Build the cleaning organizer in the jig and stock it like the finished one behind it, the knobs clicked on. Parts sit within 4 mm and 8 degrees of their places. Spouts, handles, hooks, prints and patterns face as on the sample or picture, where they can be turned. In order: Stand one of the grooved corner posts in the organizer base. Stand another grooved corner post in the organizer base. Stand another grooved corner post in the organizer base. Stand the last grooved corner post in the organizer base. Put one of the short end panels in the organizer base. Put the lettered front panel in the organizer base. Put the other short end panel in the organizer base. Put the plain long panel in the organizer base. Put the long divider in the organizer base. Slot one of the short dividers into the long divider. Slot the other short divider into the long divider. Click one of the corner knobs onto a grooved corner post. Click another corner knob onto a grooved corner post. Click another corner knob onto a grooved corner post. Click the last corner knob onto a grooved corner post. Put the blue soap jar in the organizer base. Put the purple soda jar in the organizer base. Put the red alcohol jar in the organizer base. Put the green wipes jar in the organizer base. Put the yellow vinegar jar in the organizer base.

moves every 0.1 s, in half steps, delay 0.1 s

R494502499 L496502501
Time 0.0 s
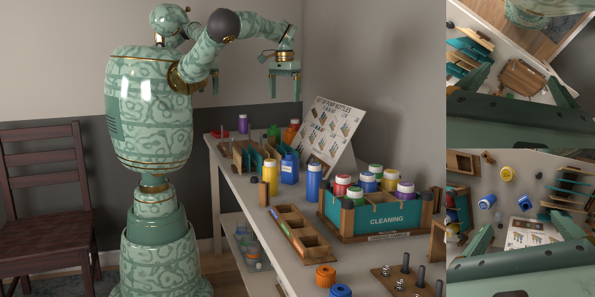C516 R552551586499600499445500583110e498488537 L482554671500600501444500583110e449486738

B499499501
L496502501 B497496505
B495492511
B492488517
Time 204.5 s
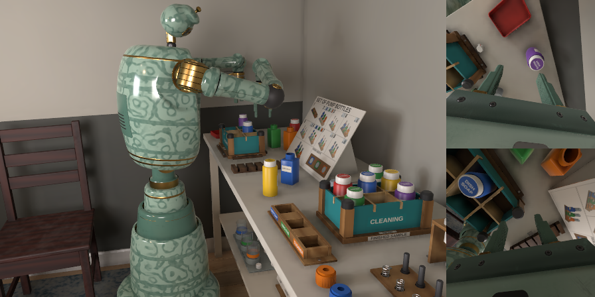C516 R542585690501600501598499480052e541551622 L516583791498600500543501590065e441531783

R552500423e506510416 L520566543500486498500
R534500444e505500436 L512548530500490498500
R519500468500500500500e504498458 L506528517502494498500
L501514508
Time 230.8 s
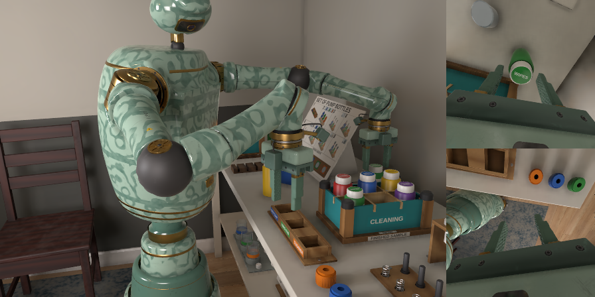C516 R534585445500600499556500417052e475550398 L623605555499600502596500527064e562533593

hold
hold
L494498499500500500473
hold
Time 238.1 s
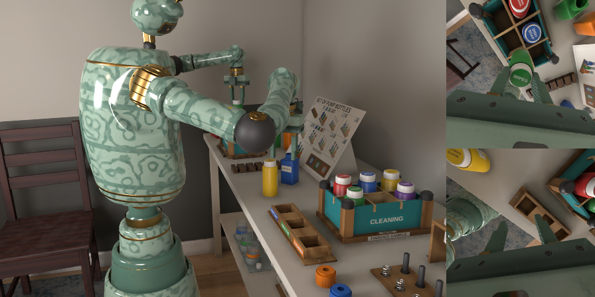C516 R543585527500600500590500457052e520550461 L511571704499600500583501445041e441526698

L461510603502568500500
L470512584500556500500e496494501
L482520554500536500500e498496498
L492524527502520498500
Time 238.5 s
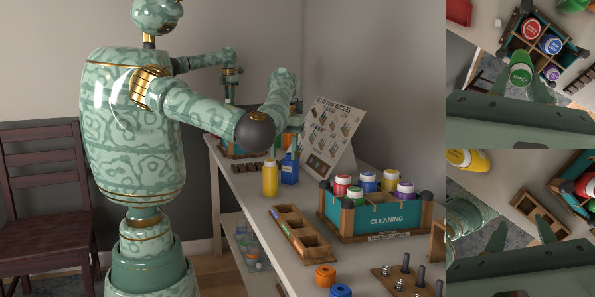C516 R543585527500600500590500457052e520550461 L503573725499600500551501414041e437527699

L499520510
hold
hold
L500500498
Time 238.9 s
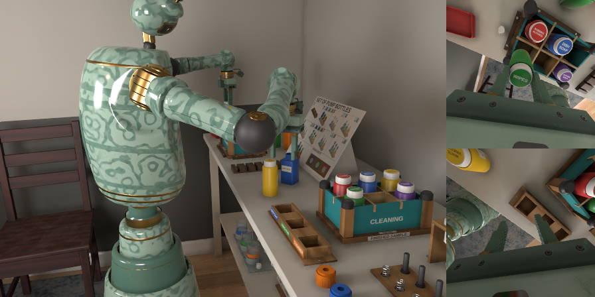C516 R543585527500600500590500457052e520550461 L501577730499600500540501408041e437528699

hold
hold
L500500500
L502502502
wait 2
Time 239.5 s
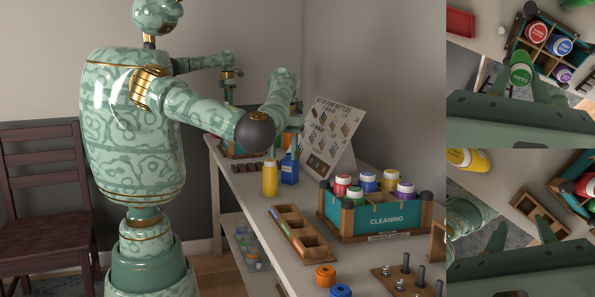C516 R543585527500600500590500457052e520550461 L502577731499600500540501408041e437528699

hold
L503514490500502500500
L508532485
L508552487500502500500
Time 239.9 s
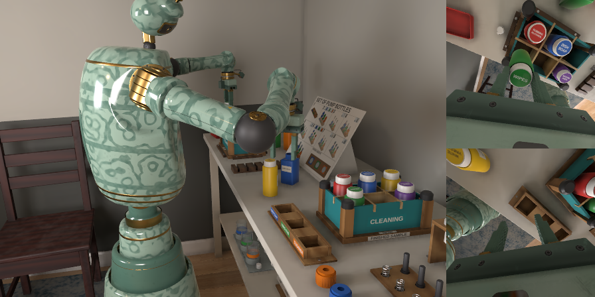C516 R543585527500600500590500457052e520550461 L502578730499600500539501408041e438528699

L503568494
L500576498
L498574500
L498562500
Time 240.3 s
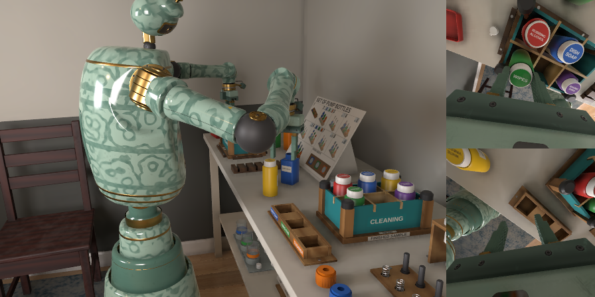C516 R543585527500600500590500457052e520550461 L503593728499600500538501408041e438531699

L498548500
L500534498
L500522500
L498510500
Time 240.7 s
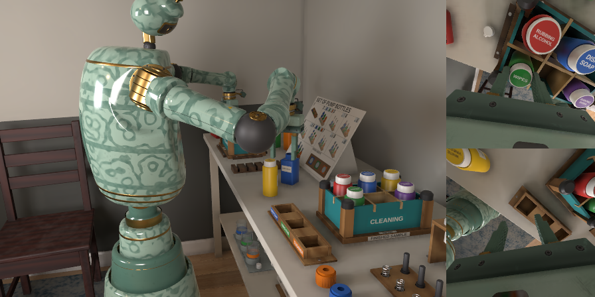C516 R543585527500600500590500457052e520550461 L503602728499600500538501408041e440534698

hold
L498502500
hold
L498504500500500502511
hold
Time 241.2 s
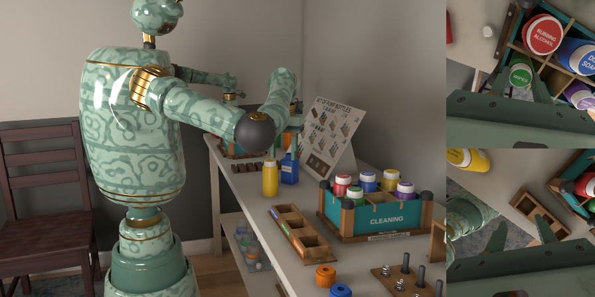C516 R543585527500600500590500457052e520550461 L503603728500600501538501408041e440534698

hold
hold
R501502496 L500498500
R503502478 L500478500
R506504456 L501456494
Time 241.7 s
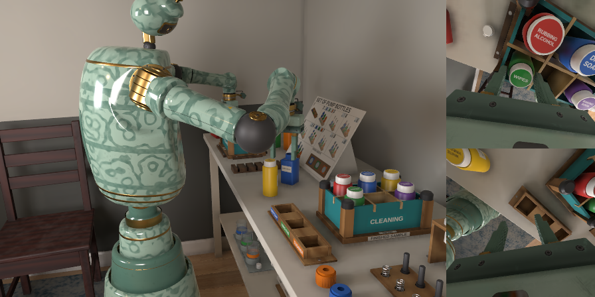C516 R543585527500600500590500457052e520550461 L503603729499600500538501408052e440534698

R510504433 L504438470500498500500
R513504421 L511432439500496500500
R512504431 L520456406500494500500
R507504452 L523490384500494500500
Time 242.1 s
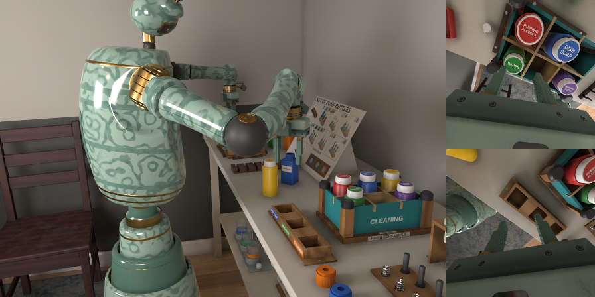C516 R545585517500600500590500457052e513550453 L504593724499600501539501408052e437531699

R503502476 L527508371498492500500e510494499
L525510368498492500512e525492498
L526508366498492500500
L526508366498492502500
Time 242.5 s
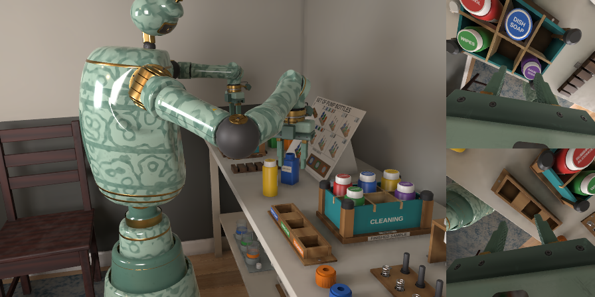C516 R547585508500600500590500457052e510549449 L510590697500600501545501411063e439530699

L527510369498492502500
L527510369498492500500
L525508368498492500500
L525508368498492500500e583492472
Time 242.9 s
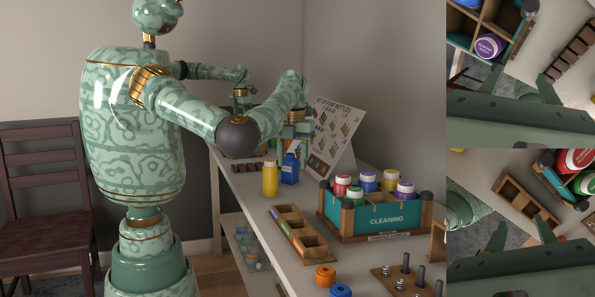C516 R547585508500600500590500457052e510549449 L517591670499600501550501413064e451531696

L525508368500492500500
L525508370500492500500
L525506370498492500500
L525508370498492500500
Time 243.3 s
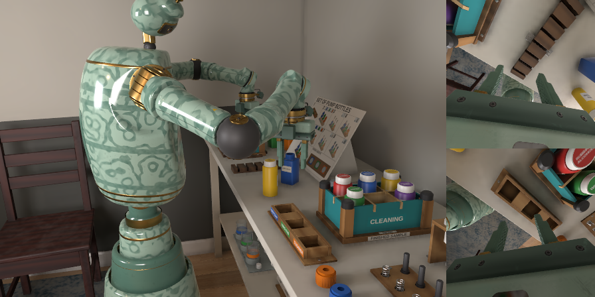C516 R547585508500600500590500457052e510549449 L523592642500600501555501417064e470530689

L525508370498492500500
L525508368498492500500
L525506370500492500500
L525506370500492498500
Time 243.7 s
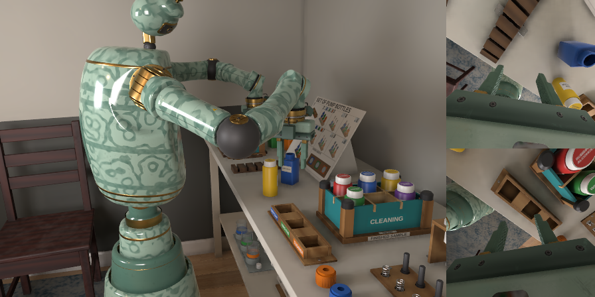C516 R547585508500600500590500457052e510549449 L529594614499600501560501420064e490529673

L527506371498492498500
L527508373498492500500
L523508382498492500500
L519506396498494498500
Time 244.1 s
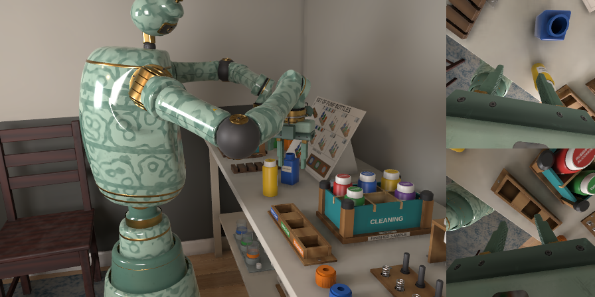C516 R547585508500600500590500457052e510549449 L534595591500600501564501423064e504529650

L515504423498496498500
L511504451498496498500
L507504479
L503502494
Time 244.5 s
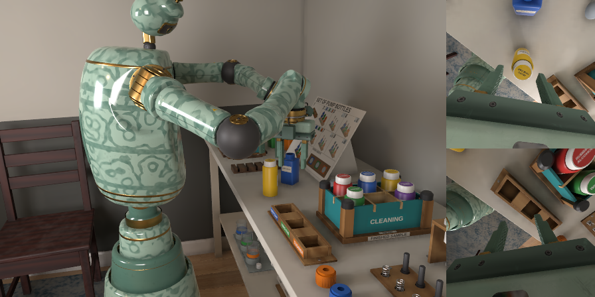C516 R547585508500600500590500457052e510549449 L538595571500600501567501426064e508530634

hold
hold
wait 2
R500504498
R501506496 L500502502
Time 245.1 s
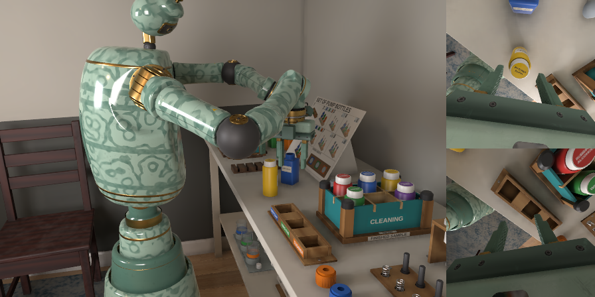C516 R547585508500600500590500457052e510549449 L539596569500600501568500426064e508530633

R501504496
hold
R500502500
hold
L498504500
L496518497
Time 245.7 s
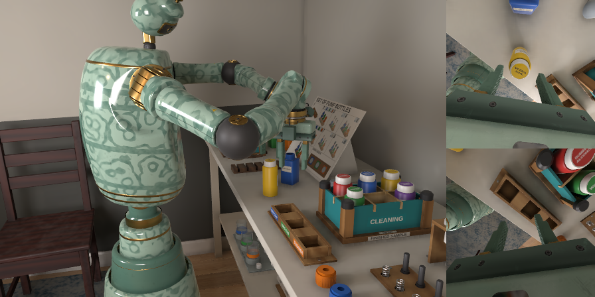C516 R548586508500600500590500457052e509550449 L539596569500600501568500426064e508530633

L492534497
L494540497
L496538499
L498524500
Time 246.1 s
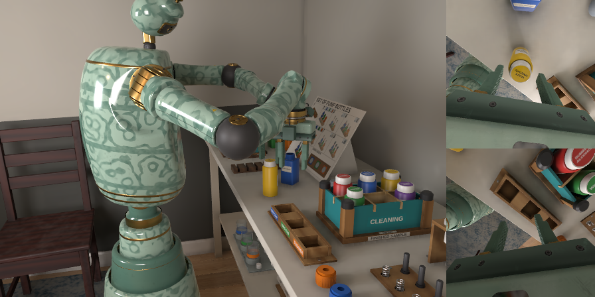C516 R547586508500600500590500457052e510550449 L538601569500600501568500426064e508534633

hold
hold
L500502500500500500473
hold
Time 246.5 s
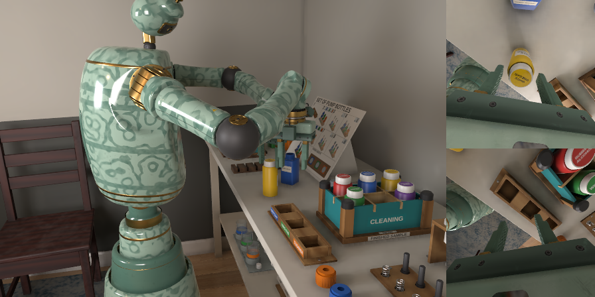C516 R547586508500600500590500457052e510550449 L538604569500600501568500426064e508536633

hold
L498502500
hold
L498502500500500500493
L498502500500500500504
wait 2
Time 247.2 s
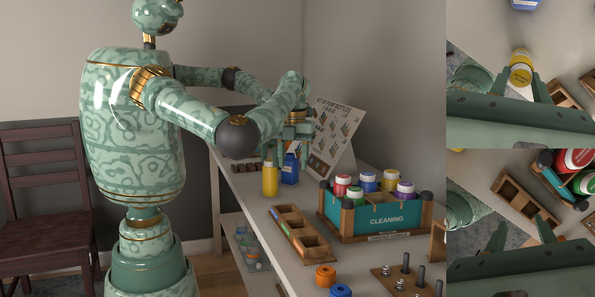C516 R547586508500600500590500457052e510550449 L538604569500600501568501426041e508536632

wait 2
L500480502
L499458510500494500500
L497442536500476500500
R498502500 L494440568500456500500
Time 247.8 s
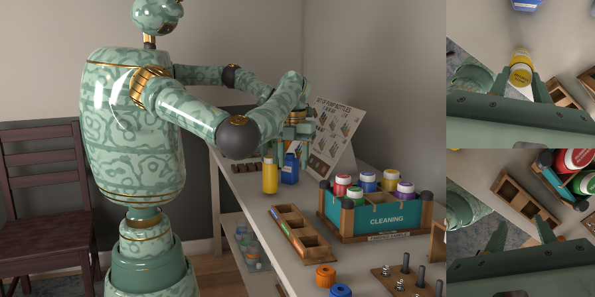C516 R548586508500600500590500457052e510550449 L538600570500600501569500428041e508533634

L494450600500436500500
L493468620500422502500e461442601
L493478628500416502500
L493478630500416500500
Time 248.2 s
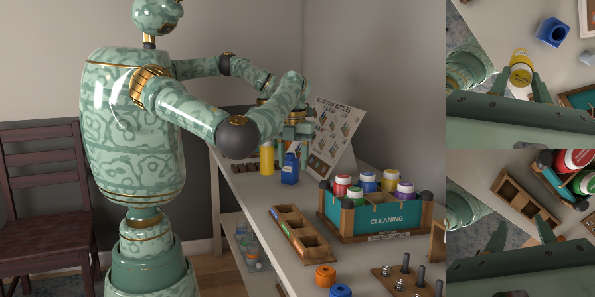C516 R547586508500600500590500457052e509550449 L536589588500600501593500463041e503522651

L491478630502416500500
L491478630500416502500
L491478630500414502500
L491478630502414500500
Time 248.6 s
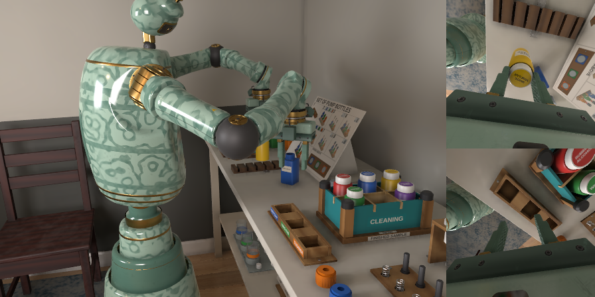C516 R547586508500600500590500457052e509549449 L534585615500600500597500523041e490515670

L491476628502416500500
L491476630502416500500
L491478632500414500500
L491478632500414500500
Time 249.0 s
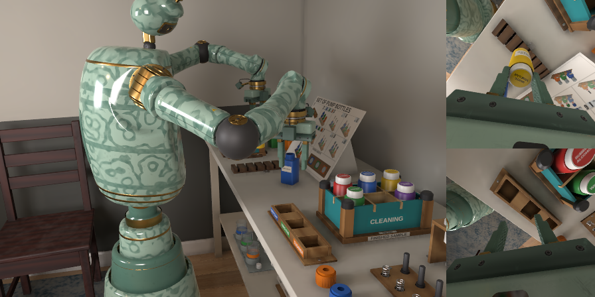C516 R547586508500600500590500457052e509549449 L532579642500600500566500575041e475511683

L491478632502414500500e441482528
L493476630502416500500e448488523
L494476626502418500500e454504522
L490480624502420500500e465508517
